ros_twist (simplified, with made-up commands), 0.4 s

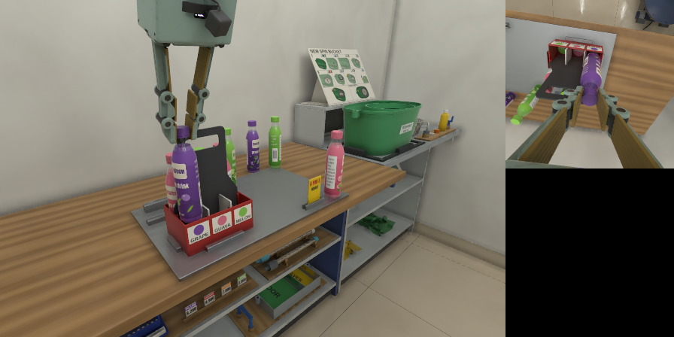R 357 -517 281, 38 0 -92, 0 100 0, 29. Camera -124 -317 383, 74 -57 -35, -62 -79 -3

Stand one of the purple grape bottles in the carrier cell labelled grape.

twist: {linear: {x: -0.001, y: 0.000, z: -0.132}, angular: {x: 0.00, y: 0.00, z: 0.00}}
gripper: {position: 0.024}
